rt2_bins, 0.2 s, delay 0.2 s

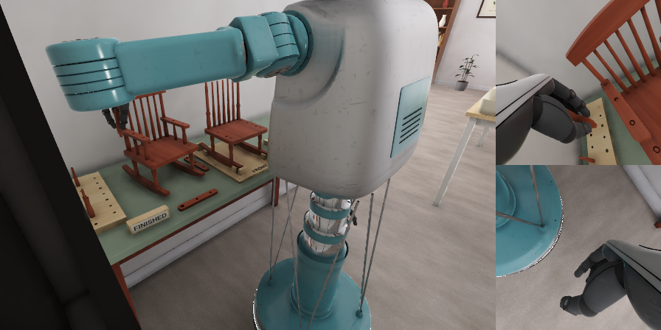R 36 -299 458, -66 -6 -75, 74 7 -67, 24, tips 15 19 124, 16 74 126, 6 43 74. L 490 414 984, 9 3 -100, -96 -25 -10, 8, tips 15 -35 124, 25 -56 125, 6 -59 125. Base. Camera -308 646 1260, 63 -60 -49, -69 -73 0

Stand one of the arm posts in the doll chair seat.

0 128 128 128 128 128 128 190 128 128 128 128 128 128 128 128 128 122 92 132 129 124 118 255 128 128 128 128 128 128 128 128 128 128 128 128
